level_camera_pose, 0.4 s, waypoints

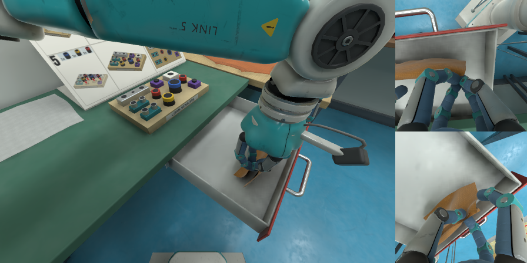R 212 250 280, -5 100 -5, 70 0 -71, 0, tips 0 1 119, 40 0 123, 0 13 120, -75 0 122. L 105 247 153, -2 100 -2, 3 -2 -100, 0, tips 0 2 124, 11 0 115, 0 -5 123, -7 0 123. Base. Head 0 46. Camera 1038, 0 72 70, 100 0 0
R553562320495600495570500429000t500500500i500500500m500500500r500500500 L526562288498600498503498400000t500500500i500500500m500500500r500500500 B500500500 E500500

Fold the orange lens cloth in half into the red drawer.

R550564323495600496570501429000t500516487i501500500m500475483 L523563291t500473479i489500493m500533470r532500472
